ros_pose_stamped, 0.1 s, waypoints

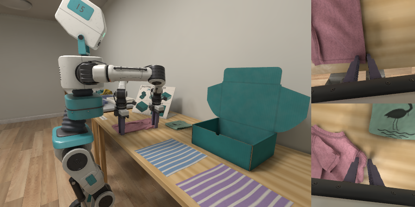R 485 -109 17, 0 13 -99, 2 -99 -13, 28. L 238 -93 15, 0 11 -99, 2 -99 -11, 24. Base. Camera -98 -1043 405, 52 83 -20, 84 -54 0
right_pose: {position: {x: 0.4851, y: -0.1088, z: 0.0172}, orientation: {x: -0.998, y: -0.010, z: 0.002, w: 0.067}}
right_gripper: {position: 0.0277}
left_pose: {position: {x: 0.2384, y: -0.0935, z: 0.0145}, orientation: {x: -0.999, y: -0.010, z: -0.001, w: 0.054}}
left_gripper: {position: 0.0241}
base: {forward: 0.0000, left: 0.0000, turn_left: 0.000}

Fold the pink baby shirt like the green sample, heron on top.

right_pose: {position: {x: 0.4852, y: -0.1087, z: 0.0117}, orientation: {x: -0.998, y: -0.010, z: 0.002, w: 0.067}}
left_pose: {position: {x: 0.2384, y: -0.0935, z: 0.0125}, orientation: {x: -0.999, y: -0.015, z: -0.001, w: 0.049}}
base: {forward: -0.0002, left: -0.0001, turn_left: -0.001}
